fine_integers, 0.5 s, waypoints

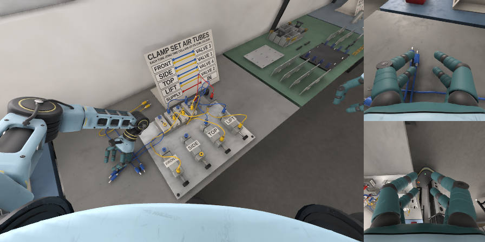R 444 -546 286, -8 12 -99, -83 -56 0, 25, tips 19 -20 131, 19 21 131, -19 20 131, -19 -21 131. L 290 302 37, -67 51 -54, 61 79 0, 36, tips 19 26 131, 19 -26 131, -19 -26 131, -19 26 131. Base. Head 2 57. Camera 124 0 656, 54 2 -84, 3 -100 0
44387,-54578,28638,-27132,14312,1980,2495,1858,-2034,13116,1857,2080,13123,-1857,2042,13107,-1857,-2066,13110,29038,30189,3709,-6939,-20475,-3776,3609,1857,2606,13129,1857,-2623,13105,-1857,-2612,13117,-1857,2615,13131,0,0,0,268,10016

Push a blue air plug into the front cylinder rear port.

44394,-54586,28632,-27129,14308,1973,2463,1857,-2035,13113,1857,2084,13118,-1857,2044,13102,-1857,-2040,13105,28533,29561,2636,-6978,-20530,-3801,3636,1857,2645,13123,1857,-2628,13101,-1857,-2648,13110,-1857,2644,13122,5,16,3,271,10017
